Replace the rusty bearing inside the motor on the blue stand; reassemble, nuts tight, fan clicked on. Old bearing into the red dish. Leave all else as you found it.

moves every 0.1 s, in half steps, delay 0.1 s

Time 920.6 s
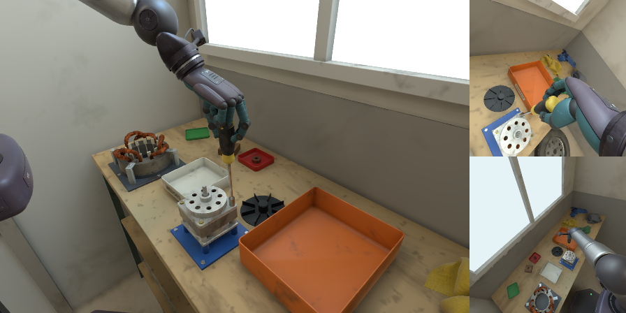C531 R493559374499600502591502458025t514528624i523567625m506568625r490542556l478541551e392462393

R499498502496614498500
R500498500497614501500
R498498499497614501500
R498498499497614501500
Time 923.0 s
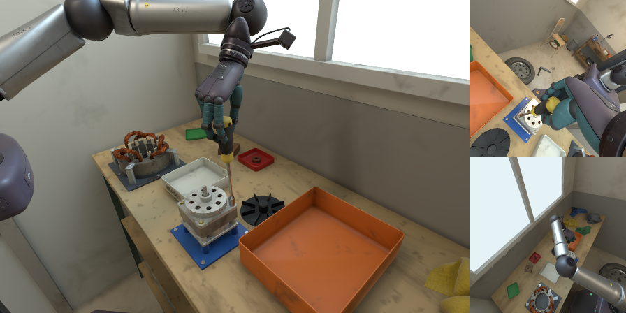C531 R493559375500600499442500419029t509525624i524567625m506570626r490543556l478542551e420504415

Rt504485500i500515501m500514500r500500504l500500503
Rt504490500i500510500m500507500r500499504l500499504
Rt503496500i500504500r500498506
Rr500498505l501498505
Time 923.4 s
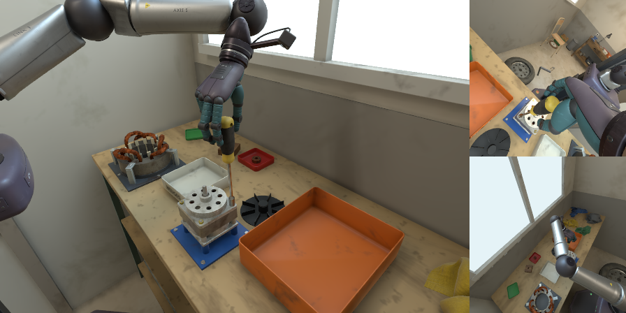C531 R493559375500600499441500419054t513513624i524580625m506582625r490543559l478541554e420504415

Rt501501500r500499504l501498503
R499498497501486498500l501499503
R499496497501462498500r500500502l500500502
R500492496501424498500
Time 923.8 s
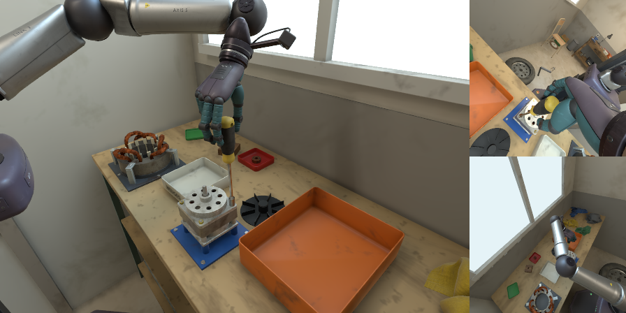C531 R494559375500600500443500418053t515513624i524580625m506581625r490541565l479539558e420504415

R498490495500388500500l500500501
R498490495500360500500e379426533
R498490495500344500500
R499490493498336499500
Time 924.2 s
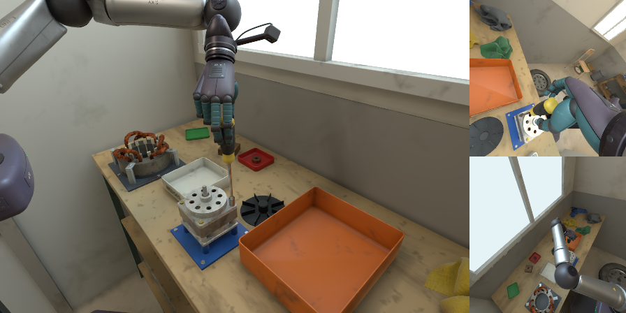C531 R494558374500600501495501400052t515513624i524580625m506581625r490540566l478539560e408497420

R499490493498334499500
R499494493498338499500
R498498495498350499500
R499500497499360497500
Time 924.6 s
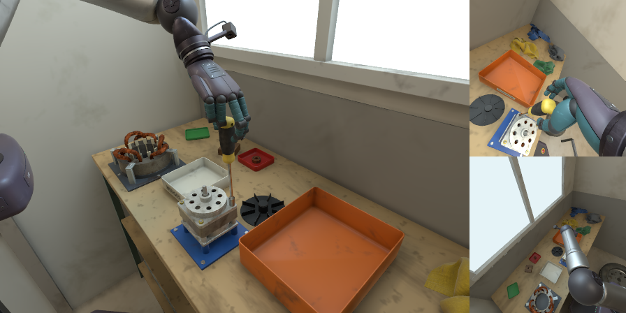C531 R494557374499600502564502423052t515513624i524580625m506581625r490540566l478539560e393477412

R498496499500376496500
R500492500501392494500e512422319
R500488500501402494500e515450346
R500490500500408496500e520470369
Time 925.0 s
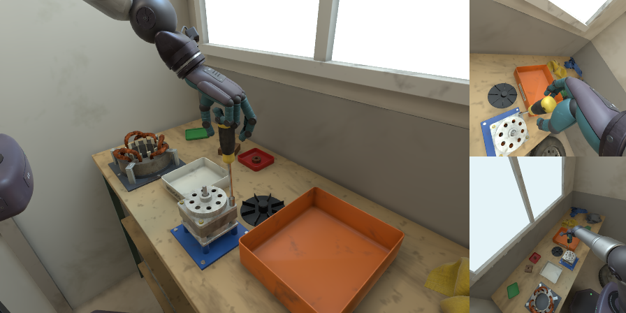C531 R494558373497600501599503486052t515513624i524580625m506581625r490540566l478539560e393458384

R500492500502410496500e525482382
R501492498502416496500e527490398
R501490498502438496500
hold
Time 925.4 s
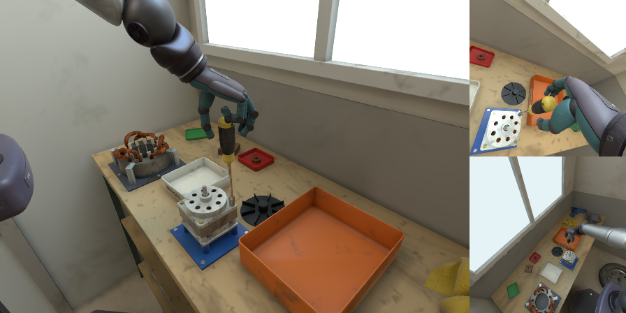C531 R494558374498600499595502531052t515513624i524580625m506581625r490540566l478539560e397455366

hold
R498498499503494499500
hold
hold
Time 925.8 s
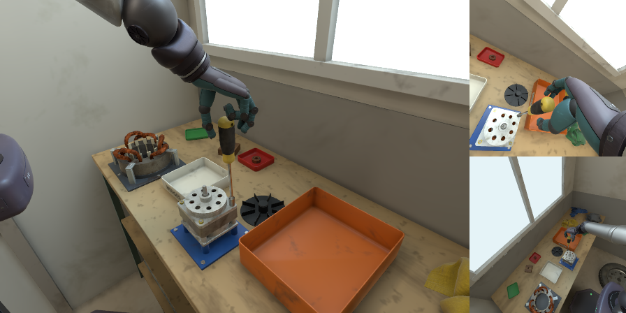C531 R494557374500600500591500542052t515513624i524580625m506581625r490540566l478539560e398455361

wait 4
R496500498
R497500497
hold
hold
hold
Rt500501500i498499500
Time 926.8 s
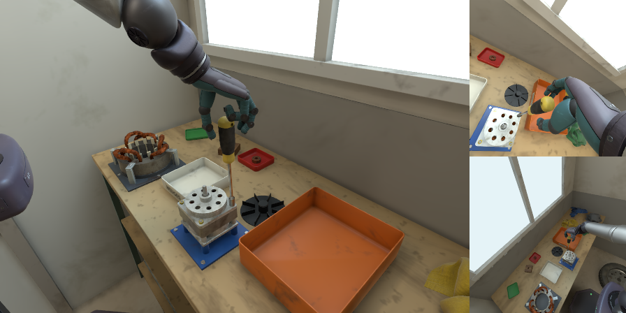C531 R494557373500600500591500542052t515513624i524580625m506581625r490540566l478539560e398455360

Rt502514501i497491501
Ri499489500
Ri500486498
Ri500485497
Rt501504499i499484496
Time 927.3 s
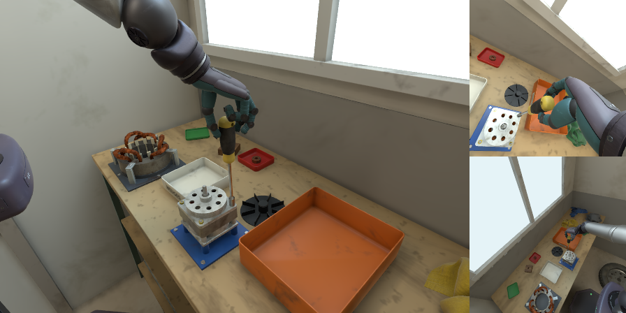C531 R494557373500600500591500542036t516525625i522571625m506581625r490540566l478539560e398455360

Rt501508498i499484495
Rt502513497i499484495
Rt502517496i498485494
Rt502520495i498485494
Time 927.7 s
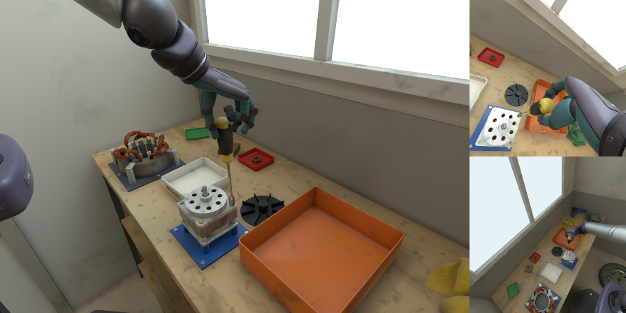C531 R494557373499600500591500542036t516521625i523564624m506581625r490540566l478539560e398455361

Rt503523495
hold
hold
hold
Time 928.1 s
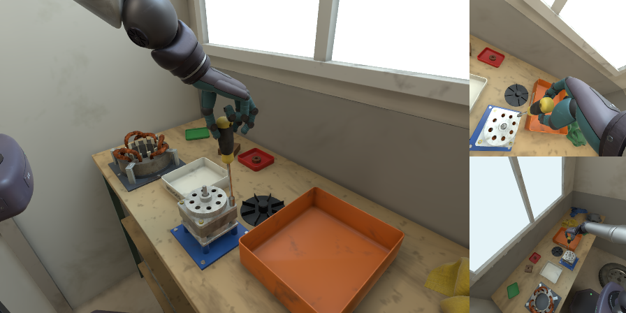C531 R494557373500600500591500542035t515524625i523566624m506581625r490540566l478539560e398455360

hold
R498496499
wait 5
R498496499
R498492499
R498490499
R496486498
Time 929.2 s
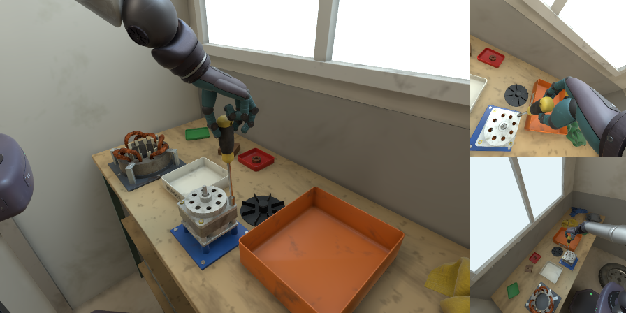C531 R494556374499600500591500542034t515524625i523566624m506581625r490540566l478539560e398455361

R496484498
R496478498
R499460497
R500436500
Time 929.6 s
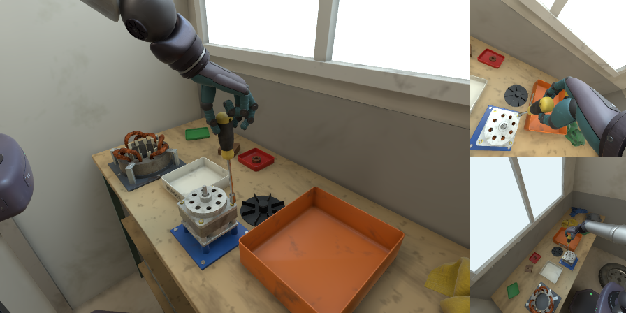C531 R494554374499600501591500542034t515524625i523566624m506581625r490540566l478539560e397454361

R506406516
R514390537
R530408573
R545440608
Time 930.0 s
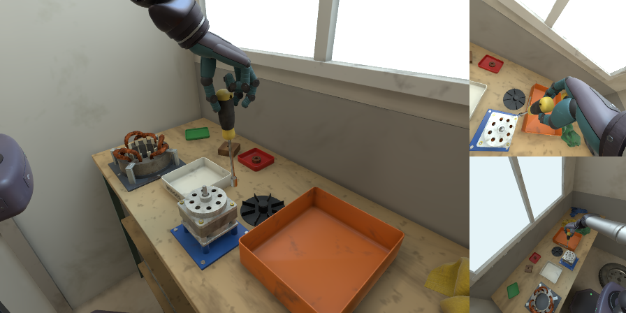C531 R495541376500600501591500542034t515524625i523566624m506581625r490540566l478539560e392453361

R557472636
R564488650
R565496652
R564496654
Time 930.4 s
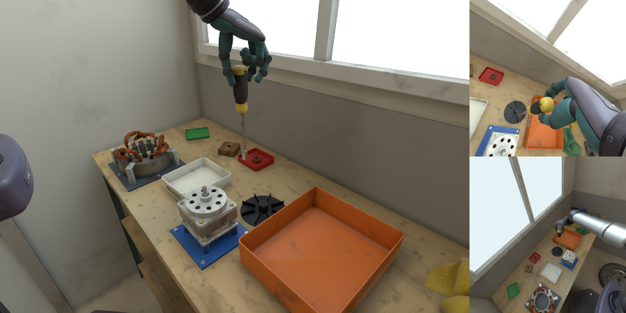C531 R504536396499600500591501542034t515524625i523566624m506581625r490540566l478539560e397455368

R564498654
R564498654
R564498654
R564500654e568588592
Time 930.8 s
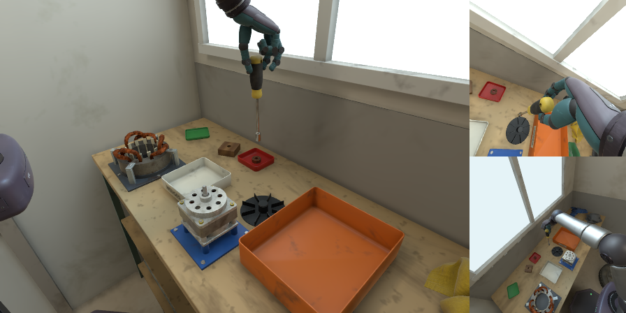C531 R514536419499600500591501542034t515524625i523566624m506581625r490540566l478539560e406463380

R563498652
R559498646
R551498624
R539498597
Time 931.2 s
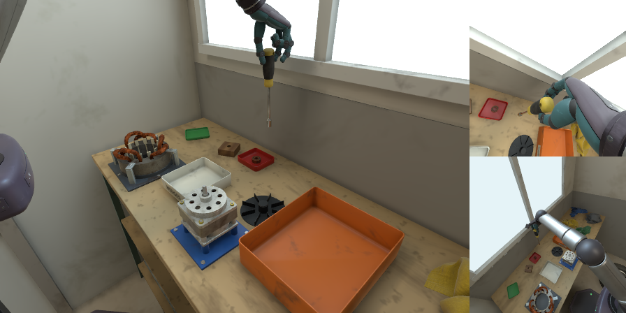C531 R524536442499600500591501542034t515524625i523566624m506581625r490540566l478539560e417476393

R525498560
hold
hold
hold
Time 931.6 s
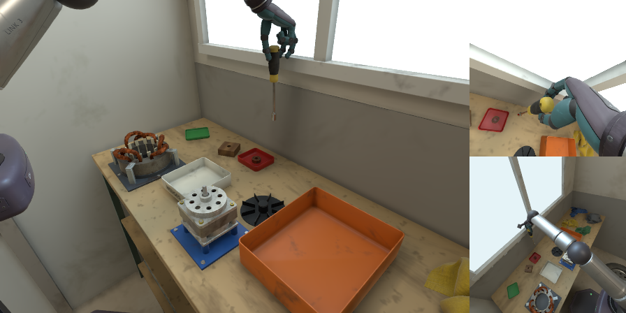C531 R528536452499600500591500542034t515524625i523566624m506581625r490540566l478539560e424488399

R498498499
hold
hold
B500499500
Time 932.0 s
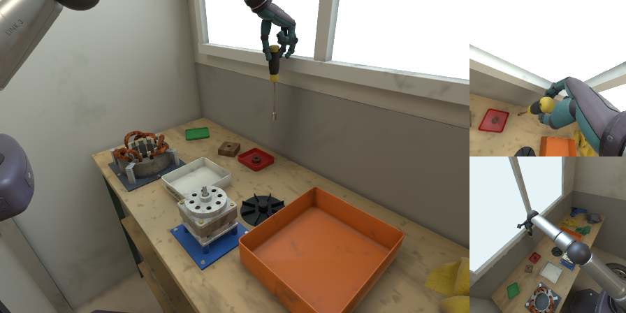C531 R528536452500600500591500542034t515524625i523566624m506581625r490540566l478539560e425489399

B500497500
B501495500
B501493500
B501492500
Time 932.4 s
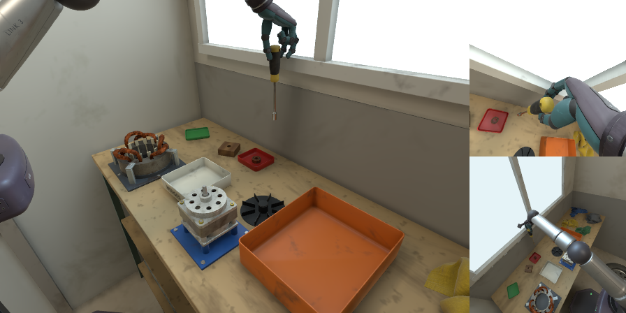C531 R529536452500600500591500542034t515524625i523566624m506581625r490540566l478539560e425489398

B501491500
B501490500
B501489500
B501490500
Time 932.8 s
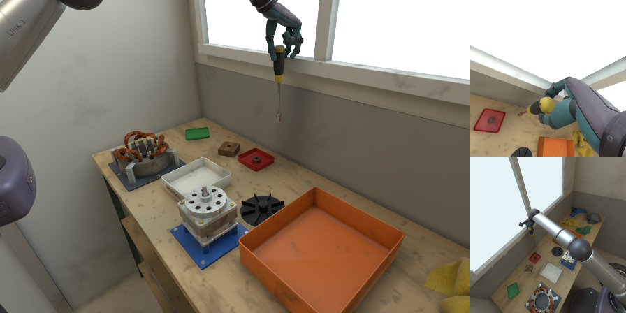C531 R532536449500600500591500542034t515524625i523566624m506581625r490540566l478539560e428489396

B501490500
B501491500
B501492500
B501494500
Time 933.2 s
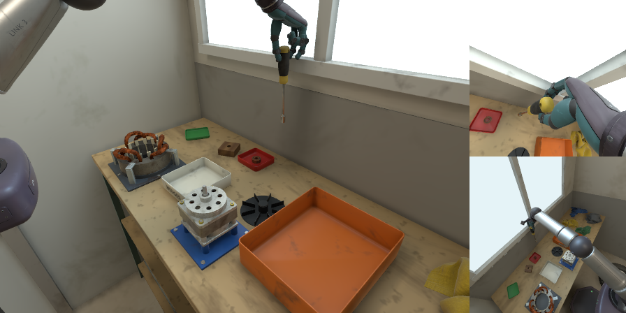C531 R535536446500600500591500542034t515524625i523566624m506581625r490540566l478539560e431489393

B501496500
hold
hold
B500499500
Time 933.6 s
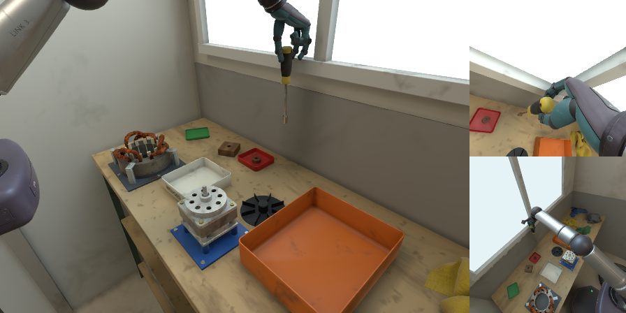C531 R536536445500600500591500542034t515524625i523566624m506581625r490540566l478539560e432489391

B500498500
B500497500
B500496500
B501495500
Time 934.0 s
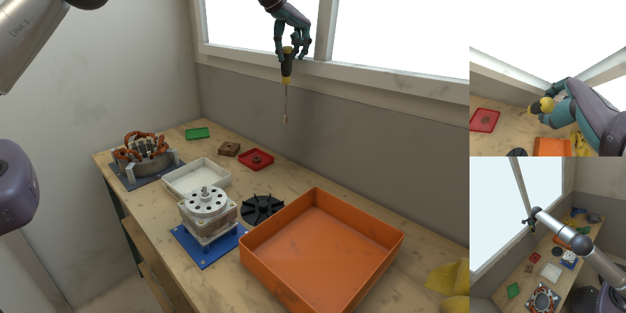C531 R536536444500600500591500542034t515524625i523566624m506581625r490540566l478539560e433489391

B501494500
B501495500
B500495500
B500495500
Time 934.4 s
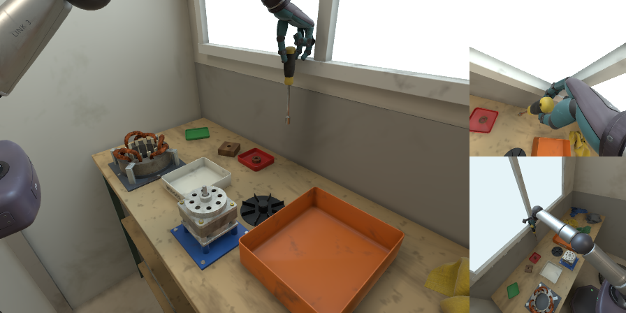C531 R538536443500600500591500542034t515524625i523566624m506581625r490540566l478539560e434489390

B500495500
B501496500
hold
Rt501506499 B500499500
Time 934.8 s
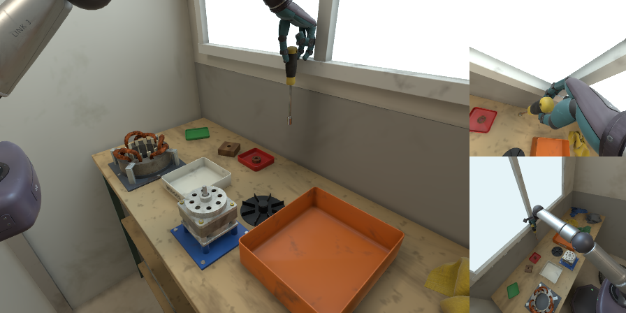C531 R539536442500600500591500542034t515524625i523566624m507580625r490540566l478539560e436489388

Rt501509498
Rt502513497
Rt503520495m499501500
Rt504526493i499487495
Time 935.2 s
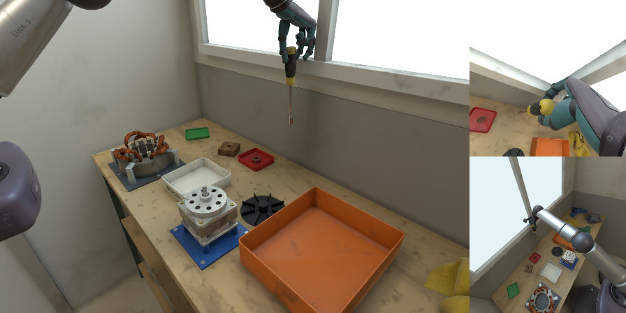C531 R539536442500600500591500542036t514521625i523563623m507580625r490540566l478539560e436489388

Rt505529492
hold
hold
R499498497500500500500
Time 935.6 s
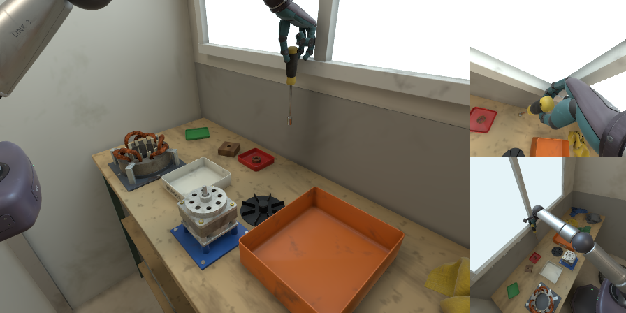C531 R539536442500600500591500542033t514526625i524567624m506581625r490540566l478539560e436489388

hold
hold
hold
hold
hold
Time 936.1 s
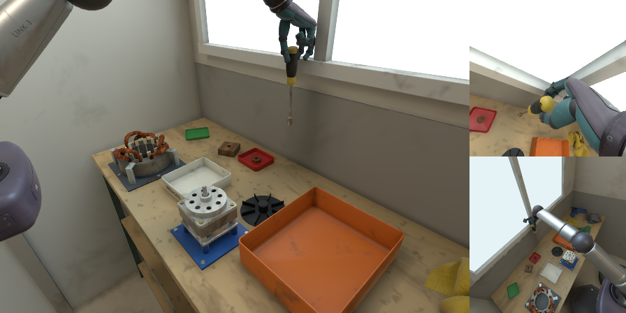C531 R539536442500600500591500542033t514527625i524568624m506581625r490540566l478539560e436489388

hold
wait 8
R489498495
R479498493
R460498482
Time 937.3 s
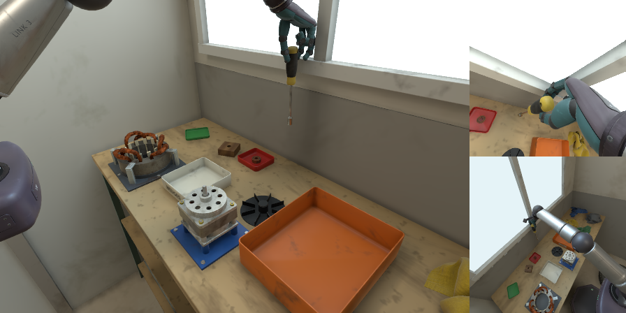C531 R539536442500600500591500542033t514527625i524568624m506581625r490540566l478539560e436489388

R446498469t501502500
R439496461t501503500
R443498461t502505499
R459498470t504514497
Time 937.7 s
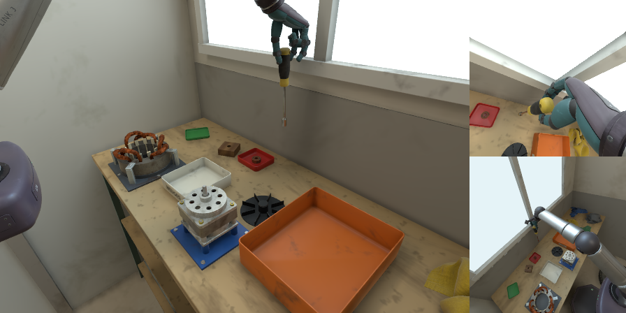C531 R533536439500600500591500542036t513521625i524563623m506581625r490540566l478539560e428480387

Rt505522495
Rt506526493
hold
R497498497
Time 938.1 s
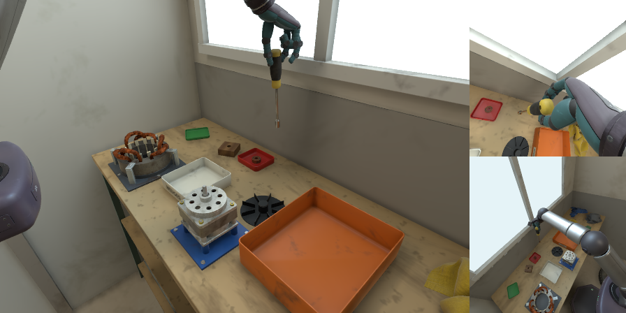C531 R528536435500600500591500542035t514522625i524563623m506581625r490540566l478539560e423475385

hold
R497498497
R499508497e501512503
R499522497e501528503
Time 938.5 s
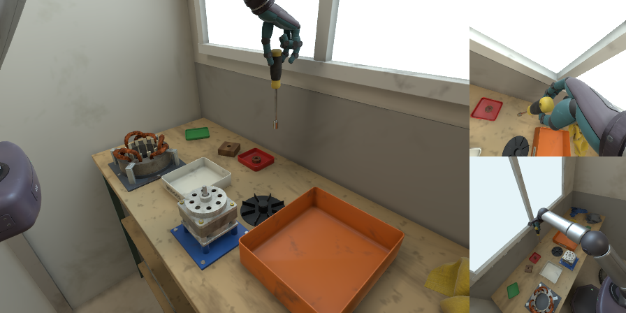C531 R528536435500600500591500542034t515524624i524566624m506581625r490540566l478539560e423475385

R499542497e503546503
R499560497e504558502
R499568497e504562502
R499566497e502562501
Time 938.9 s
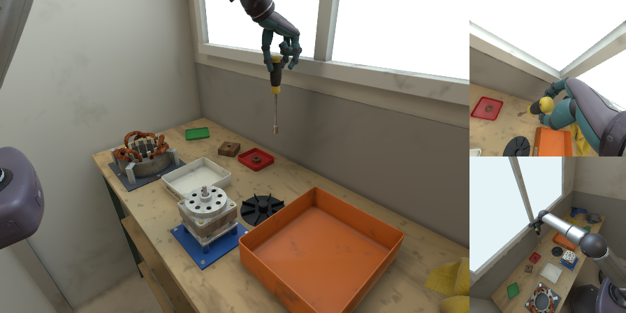C531 R528541435500600500591500542034t515524624i524566624m506581625r490540566l478539560e423479385

R499560497e502562501
R499558497e502562501
R499554497e502562501
R499544497e500560500
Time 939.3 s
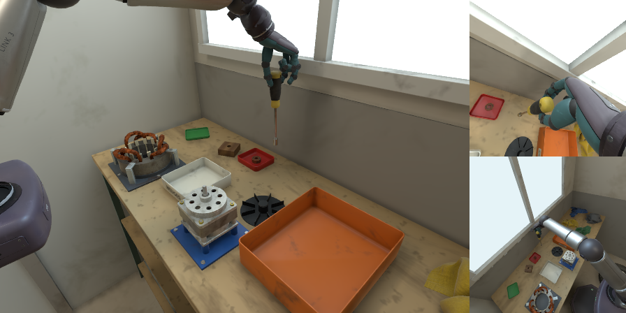C531 R528550435500600500591500542034t515524624i524566624m506581625r490540566l478539560e423488385

Re500544500
hold
R496502498
hold
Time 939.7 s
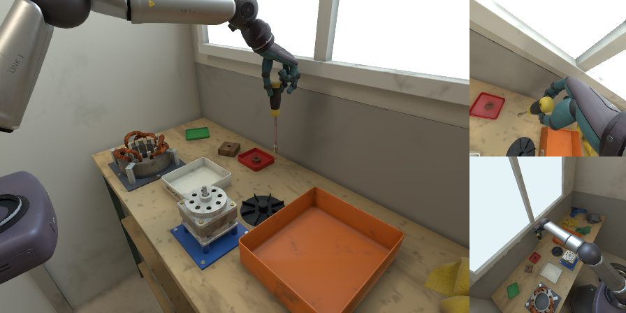C531 R528557435500600500591500542034t515524624i524566624m506581625r490540566l478539560e423496385

hold
R499500497
hold
R502502495
R516518483505500504500
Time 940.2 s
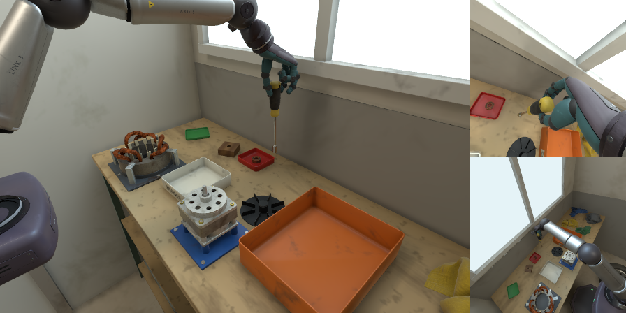C531 R528557435500600500591500542034t515524624i524566624m506581625r490540566l478539560e423496385

R535542467509500509500
R562572445516500514500
R582594432522500519500
R592598443524500520500
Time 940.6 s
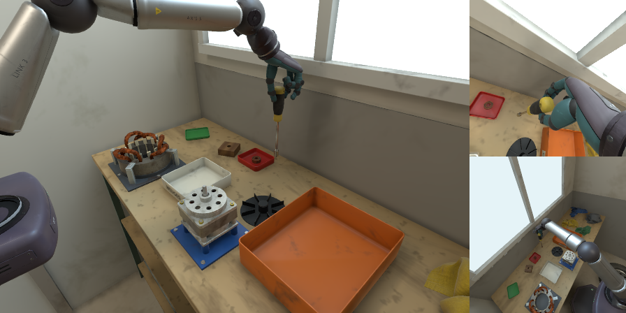C531 R531562432496600503591502542034t515524624i524566624m506581625r490540566l478539560e428498383

R588590465524502520500
R577572495521502516500
R561556515518502515500
R544546520513500510500
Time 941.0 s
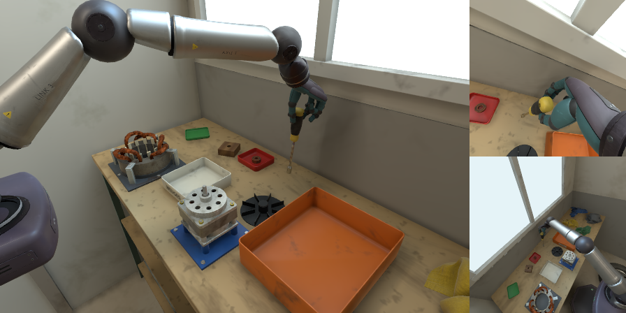C531 R543575426487598513590506543034t515524624i524566624m506581625r490540566l478539560e444512377

R528540515508500506500
R514534508
R507526499
R513520486496500494500
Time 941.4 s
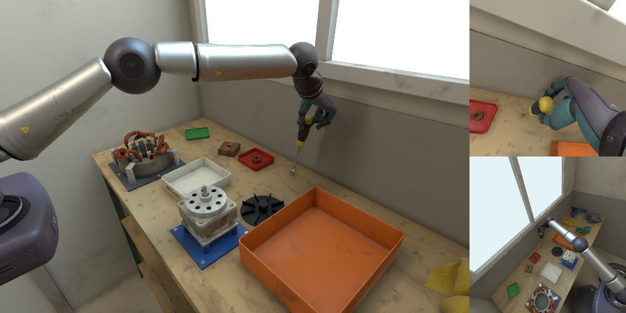C531 R550583429482596520590508543034t515524624i524566624m506581625r490540566l478539560e452525376

R524518471492500490500
R539528454483500484500t501504500
R549542441478500481500t501507500
R557560432471500476500t502510500
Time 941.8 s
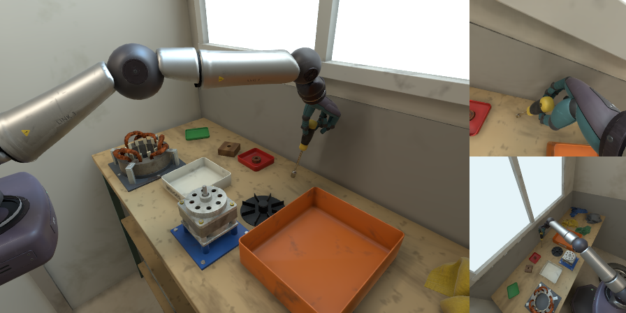C531 R554586426486597517590506542034t515524624i524566624m506581625r490540566l478539560e454527375

R559576428467500472500t504518498
R558594430464500468500t507526496
R557600433465500466500t507531492
R549610441463500466500
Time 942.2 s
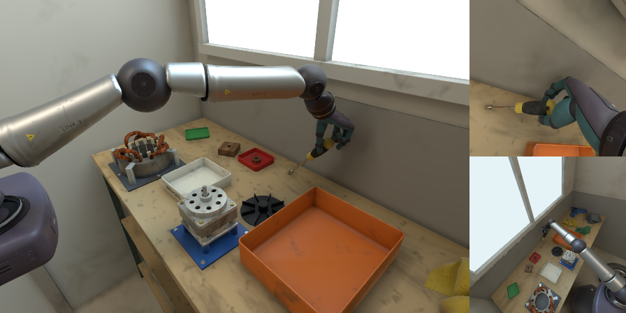C531 R563596416498600502591501542034t514522626i524562623m506581625r490540566l478539560e456534375

R541622448464500468500
R531620461466500469500
R521610472469500472500
R512594483477500478500
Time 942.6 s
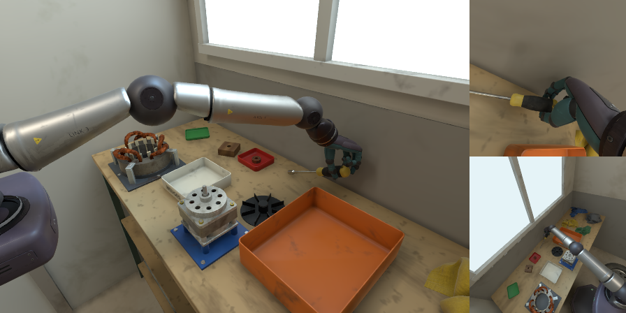C531 R571611407512598486591495542031t515529625i524567624m506581625r490540566l478539560e457543378

R506576487
R502556495
R501538494
R500522496
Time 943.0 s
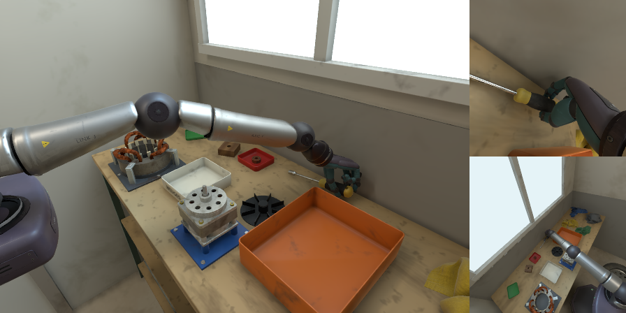C531 R573626404522594475590490543030t515529625i524567624m506581625r490540566l478539560e456552381

hold
hold
R496500498
hold
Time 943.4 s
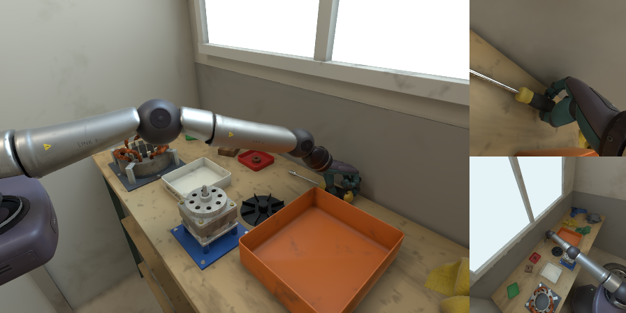C531 R574629404523594474590490543030t515529625i524567624m506581625r490540566l478539560e457554381

hold
Rt500499500i498487496
Ri499495499
Ri500501500m500501500
Rt501501500i501506501m500504500
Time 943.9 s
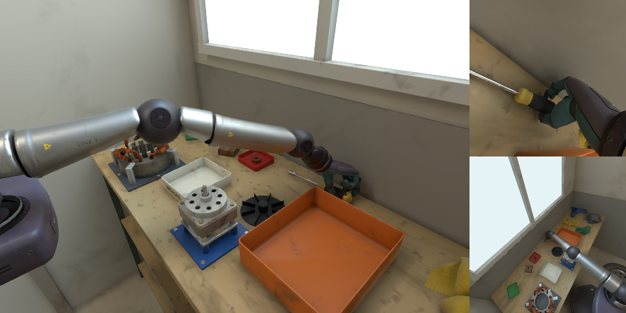C531 R574629404523594474590490543034t515524626i524565624m506581625r490540566l478539560e457554381

Rt501499499i501507500m500506500
R498494499t500485499i500513501m500508500
R498478499t500483499i499511501m500503500
R496456498502498501500t500489499i499506501m500497500
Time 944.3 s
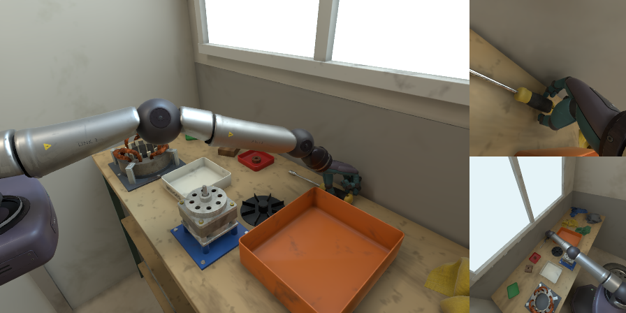C531 R574629404523594474590490543049t515518625i525576625m506588625r490540566l478539560e457554381

R495422496503496503500t500498500i499501500m500493500
R491394491506490505500m500493500
R482366487509486509500t500502500
R466356482514480513500e486366458
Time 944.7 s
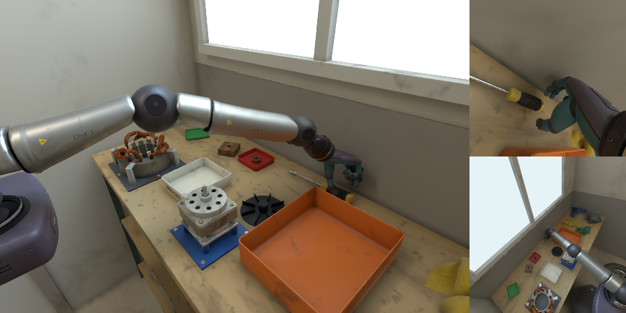C531 R573620404522594476589490544054t515512625i524580625m506582625r490540566l478539560e456547381

R430376481517476516500
R392412477516474518500
R357454481516474518500
R338484484513474519500
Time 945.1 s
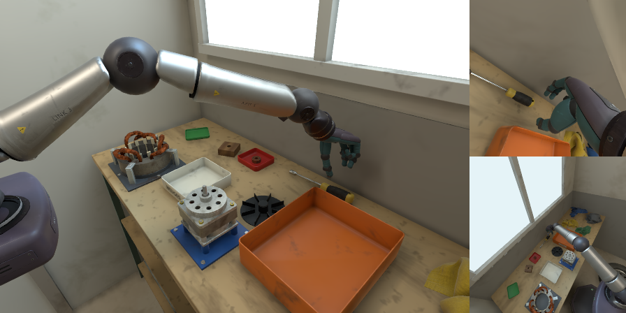C531 R563601400517598486584493554052t515513624i524580625m506580625r490540566l478539560e453524374

R329502486513476519500
R328510483511476518500
R330512482511478518500
R338512483510478518500
